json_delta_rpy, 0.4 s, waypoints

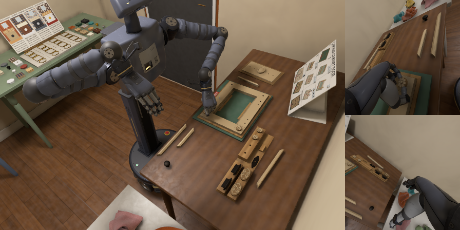R 401 -300 451, 0 0 -100, 100 0 0, 96, tips 15 -12 123, 21 106 124, 4 106 125, -13 107 122, -28 104 102. L 397 96 41, 0 0 -100, -70 71 0, 14, tips 18 -26 106, 17 -67 108, 6 -45 62, -10 -43 56, -22 -42 51. Base. Camera 919 -704 1052, -49 49 -72, 78 61 -11

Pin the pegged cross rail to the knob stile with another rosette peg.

{"right": {"position": {"x": 0.1, "y": -0.3, "z": -0.1}, "thumb": {"thumb_x": -0.1, "thumb_y": 0.1, "thumb_z": 0.0}}, "left": {"position": {"x": 0.3, "y": -0.1, "z": -8.5}, "grip": 0.00, "thumb": {"thumb_x": -1.0, "thumb_y": -5.0, "thumb_z": -2.0}, "index": {"index_x": 1.0, "index_y": 7.7, "index_z": -3.2}, "middle": {"middle_x": 0.0, "middle_y": 0.0, "middle_z": -0.1}, "ring": {"ring_x": -0.1, "ring_y": -0.3, "ring_z": -0.3}, "little": {"little_x": 0.7, "little_y": 0.8, "little_z": 0.7}}}
